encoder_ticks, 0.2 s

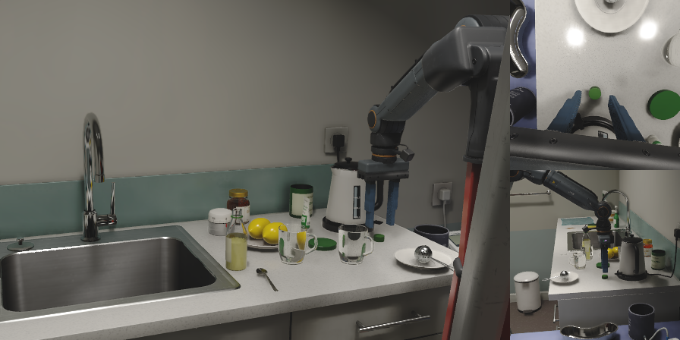R joints -21 38 84 0 57 -6, 680 238 54, 0 0 -100, -45 89 0, 53. Torso joints 593. Camera -905 429 513, 97 9 -20, 10 -100 2
1810,2483,3008,2046,2699,1982,53,593

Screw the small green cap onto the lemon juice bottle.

1810,2488,3011,2046,2691,1982,53,593
